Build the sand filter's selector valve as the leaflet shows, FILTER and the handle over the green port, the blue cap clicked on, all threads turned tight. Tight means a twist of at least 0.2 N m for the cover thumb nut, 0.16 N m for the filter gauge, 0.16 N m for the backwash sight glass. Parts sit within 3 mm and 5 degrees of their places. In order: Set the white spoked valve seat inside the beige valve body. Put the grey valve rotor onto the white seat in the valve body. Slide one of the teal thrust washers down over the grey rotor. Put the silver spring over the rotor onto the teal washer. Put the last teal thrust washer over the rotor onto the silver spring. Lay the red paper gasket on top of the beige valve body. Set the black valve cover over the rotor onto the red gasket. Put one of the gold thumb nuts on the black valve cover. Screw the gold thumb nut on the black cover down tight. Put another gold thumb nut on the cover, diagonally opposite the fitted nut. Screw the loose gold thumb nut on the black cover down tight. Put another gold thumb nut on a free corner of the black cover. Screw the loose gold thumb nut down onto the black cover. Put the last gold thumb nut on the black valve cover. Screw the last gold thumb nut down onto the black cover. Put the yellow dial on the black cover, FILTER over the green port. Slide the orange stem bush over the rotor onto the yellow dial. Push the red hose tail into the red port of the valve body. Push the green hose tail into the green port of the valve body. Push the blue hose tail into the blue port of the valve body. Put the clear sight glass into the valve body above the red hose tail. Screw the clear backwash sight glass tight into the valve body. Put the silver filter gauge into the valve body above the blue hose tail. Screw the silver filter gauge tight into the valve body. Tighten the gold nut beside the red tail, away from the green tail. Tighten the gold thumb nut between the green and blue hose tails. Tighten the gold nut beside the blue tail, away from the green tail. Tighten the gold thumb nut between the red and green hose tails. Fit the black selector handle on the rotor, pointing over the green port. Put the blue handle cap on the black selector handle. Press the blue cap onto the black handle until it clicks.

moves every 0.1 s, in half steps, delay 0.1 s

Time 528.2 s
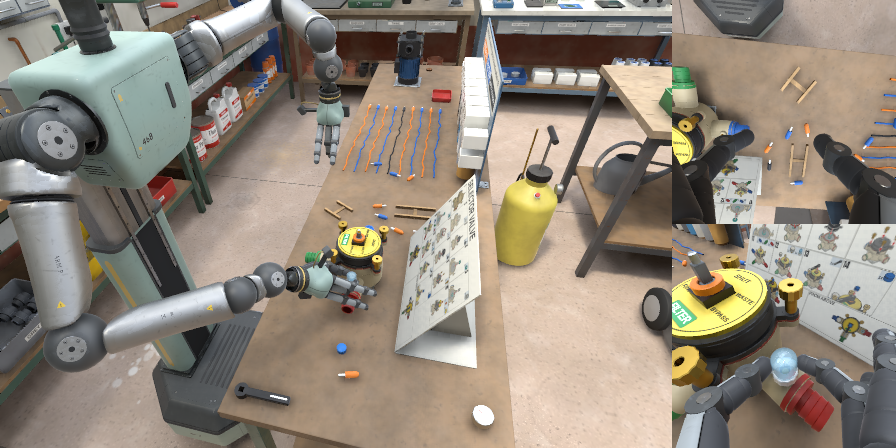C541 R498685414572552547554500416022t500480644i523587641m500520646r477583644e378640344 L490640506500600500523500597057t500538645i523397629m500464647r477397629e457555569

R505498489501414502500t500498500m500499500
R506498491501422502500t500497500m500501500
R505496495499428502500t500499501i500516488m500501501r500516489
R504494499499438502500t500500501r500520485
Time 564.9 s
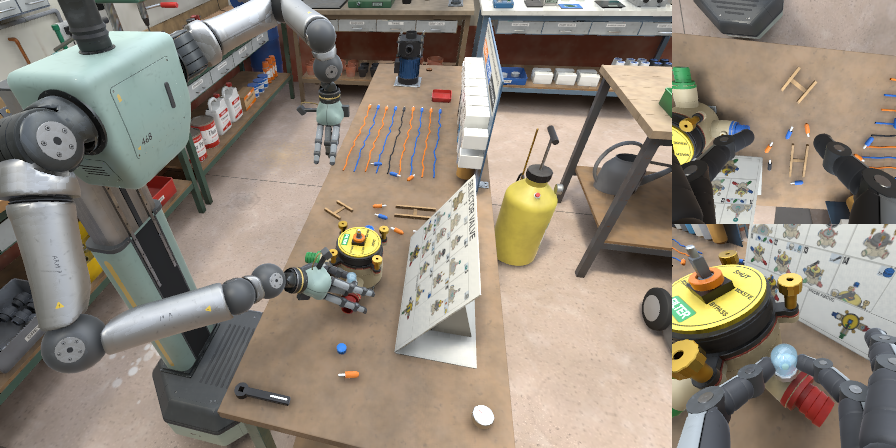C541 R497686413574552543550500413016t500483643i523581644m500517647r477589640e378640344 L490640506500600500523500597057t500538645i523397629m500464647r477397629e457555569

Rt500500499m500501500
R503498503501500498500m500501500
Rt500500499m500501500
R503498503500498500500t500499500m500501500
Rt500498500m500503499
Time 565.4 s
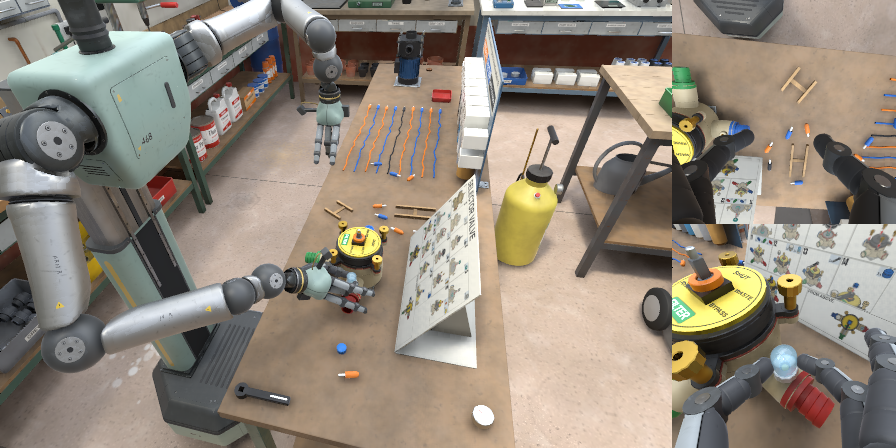C541 R497686413574552543550500413021t500481643i523581644m500520648r477589640e378640344 L490640506500600500523500597057t500538645i523397629m500464647r477397629e457555569

Rt500494501i500507496m500506499r500504497
Rt500492502i500513492m500505499r500508494
Rt500491502i500517489m500503500r500508493
Rt500495502i500514490r500506495
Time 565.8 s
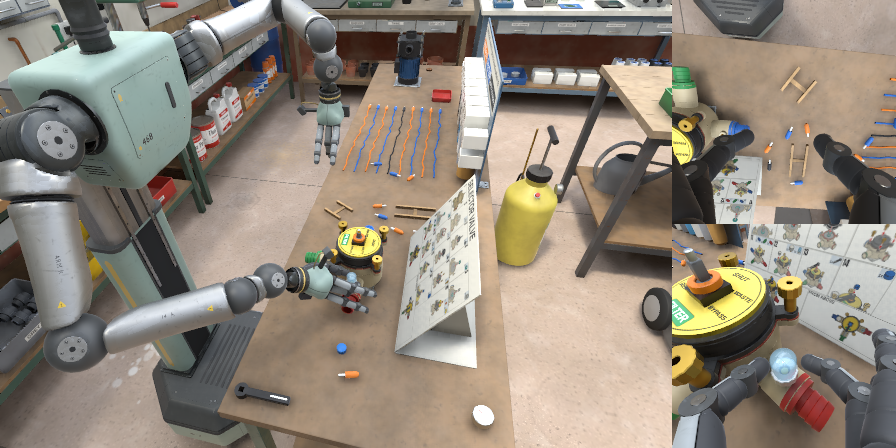C541 R498686413574552543551500414031t500476644i523589640m500525647r477593638e379640344 L490640506500600500523500597057t500538645i523397629m500464647r477397629e457555569

Rt500499501i500509493m500499500r500504497
R496498499t500502500i500505495r500505496
R489484495r500504497
R476460488i500504496r500504497
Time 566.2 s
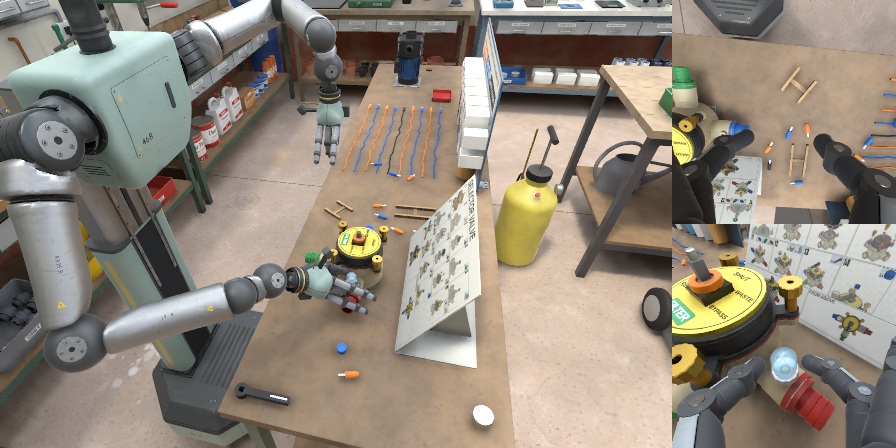C541 R498685413573552543551500414033t500473645i523599633m500524647r477596635e378640344 L490640506500600500523500597057t500538645i523397629m500464647r477397629e457555569

R467444477494494498500t500501500i500502498r500504497
R459442467480486499500r500504496
R459446460463478499500r500504496
R463454459451468498500i500505495
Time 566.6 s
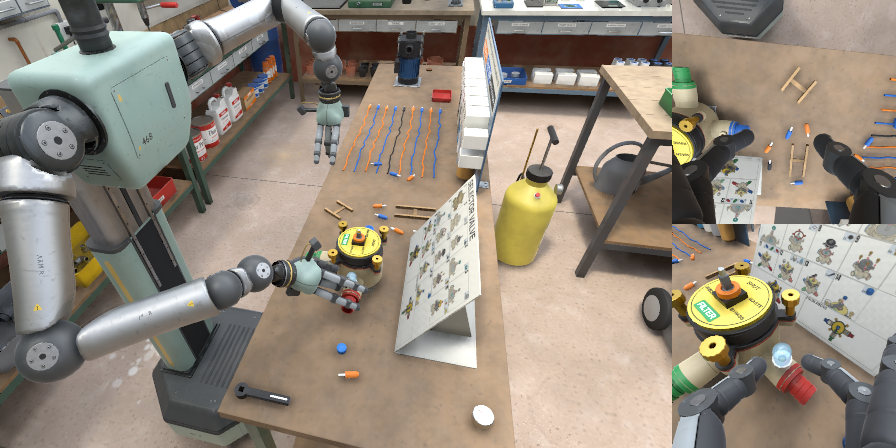C541 R490674407571556543556491418032t500474645i523597634m500524647r477599632e375634336 L490640506500600500523500597057t500538645i523397629m500464647r477397629e457555569

R465462460445462498500r500503498
R465464458442458499500
R465466458444456500500
R464466456446452502500
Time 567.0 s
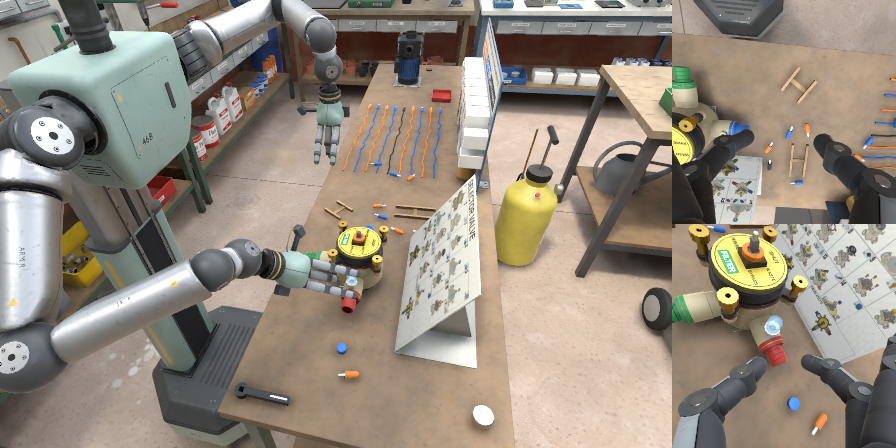C541 R483666398561571536576462447032t500474645i523598633m500524647r477603629e379620326 L490640506500600500523500597057t500538645i523397629m500464647r477397629e457555569

R462466455450450503500
R464466456453448506500
R465466454455446507500e541444486
R464466456457444507500e538432483
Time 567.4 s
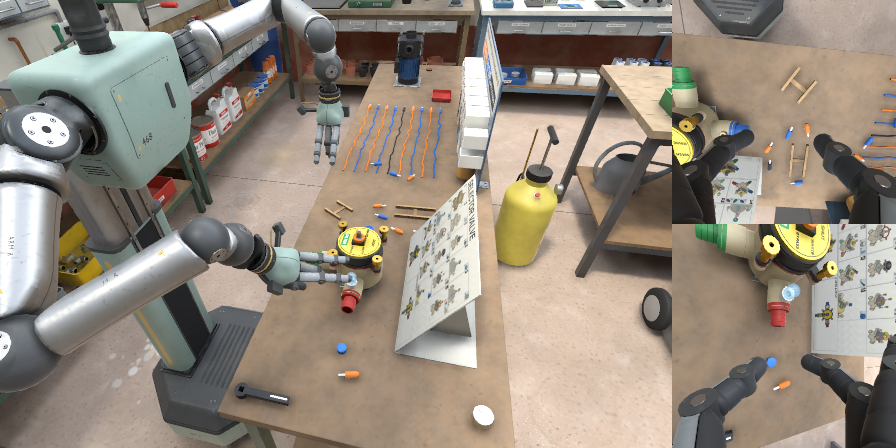C541 R476659388547584528588453494032t500474645i523598633m500524647r477603629e385609321 L490640506500600500523500597057t500538645i523397629m500464647r477397629e456555569

R464466456458442510500e538420483
R464466456460442510500e533420486
R466466456464444511500e529424491
R467468460470446513500e524426494
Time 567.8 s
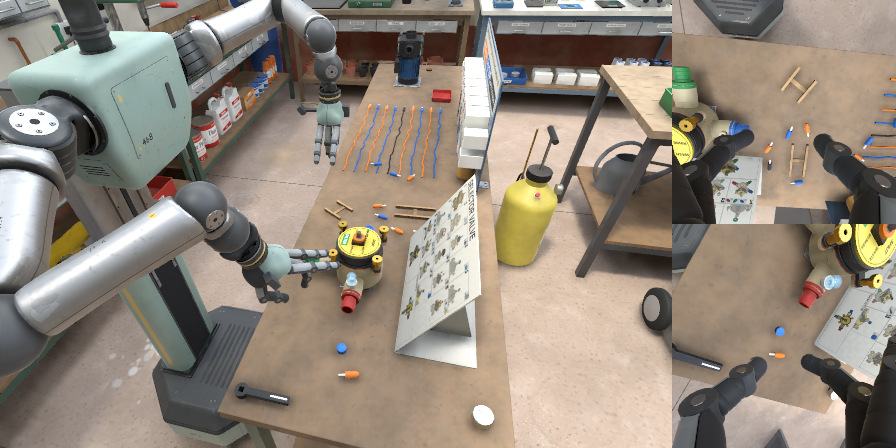C541 R468652378532593518582464545032t500474645i523598633m500524647r477603629e391593317 L490640506500600500523500597057t500538645i523397629m500464647r477397629e456555569

R469470461473446516500e520418495
R469470459475444516500e519412499
R469468459477444517500e515408504 Le503498495
R469470461479446517500e514410508
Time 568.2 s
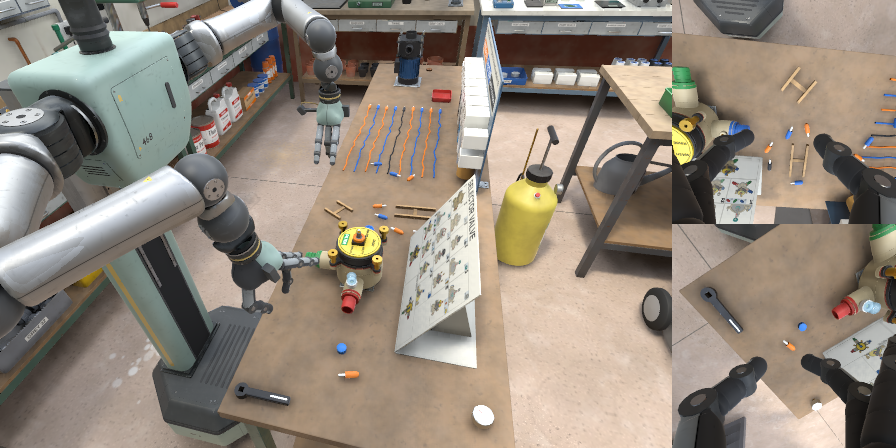C541 R461646369515598510558483580032t500474645i523598633m500524647r477603629e395575316 L490639506500600500523500597057t500538645i523397629m500464647r477397629e456555569

R470472463483450516500e513420514
R477474469486456515500e512438511
R481482478491466512500e513452514
R488490489494482507500e508472508
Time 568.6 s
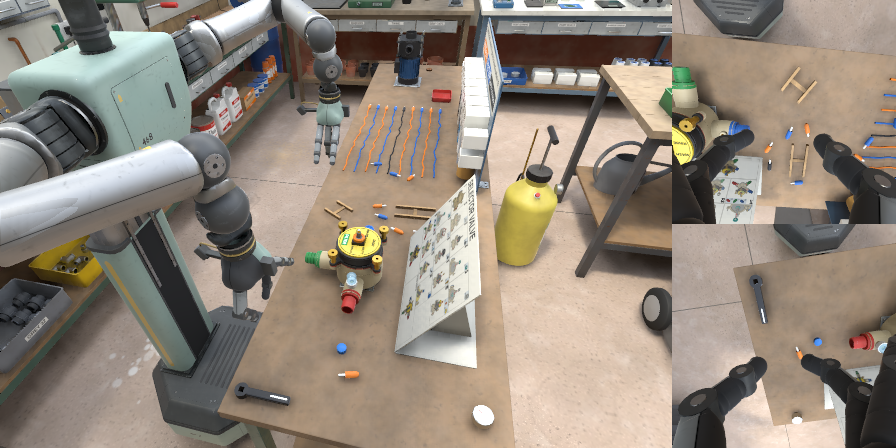C541 R456640362502600501527498596032t500474645i523598633m500524647r477603629e396558317 L490640506500600500523500597057t500538645i523397629m500464647r477397629e456555569

R495496497e507488506
Re504500501
hold
hold
